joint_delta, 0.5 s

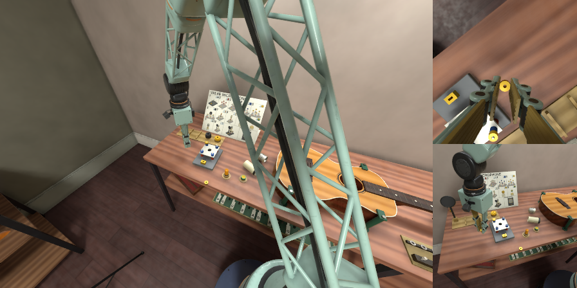R joints -26 34 105 0 41 -80, 702 324 100, 1 1 -100, 96 27 1, 18. Torso joints 17. Base. Head -5 42. Camera 63 203 653, 74 -6 -67, -8 -100 0

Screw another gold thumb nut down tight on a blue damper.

R525468539495500028482 B500500500
